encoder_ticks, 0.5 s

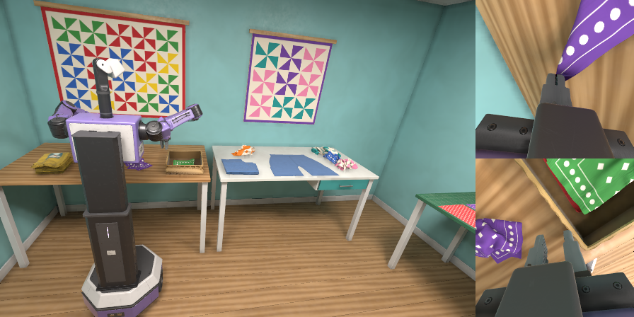R joints 129 56 37 123 67 69 -111, 463 -252 195, 21 -3 -98, -45 -89 -7, 27. L joints 103 22 47 85 49 51 139, 652 140 130, 57 5 -82, -77 38 -51, 1. Torso joints 833. Base. Camera -1305 -464 881, 90 -20 -39, -17 -98 9
3521,2685,2470,3447,2811,2832,787,27,3215,2296,2586,3020,2610,2628,3631,1,833,0,0,2048

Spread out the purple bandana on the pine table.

3443,2580,2543,3417,2816,2861,1080,27,3214,2312,2590,3021,2624,2605,3607,0,833,0,0,2048
